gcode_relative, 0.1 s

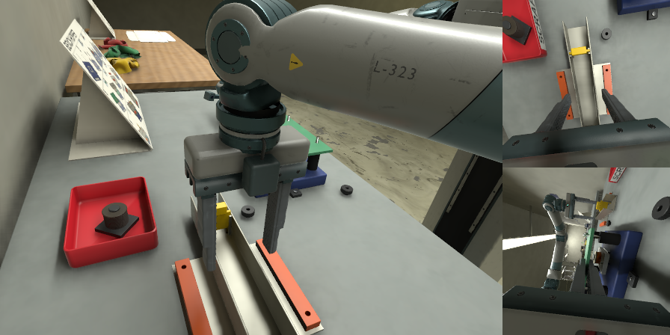R 571 -105 894, -23 97 0, 0 0 -100, 6. L 682 293 878, 0 0 -100, -97 -24 0, 76. Base. Camera 736 568 1175, -18 -84 -51, -98 17 7

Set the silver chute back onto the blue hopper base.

T1 G91 G1 X0.4 Y-0.1 Z-2.0 A0.0 B0.0 C0.0 S0.5
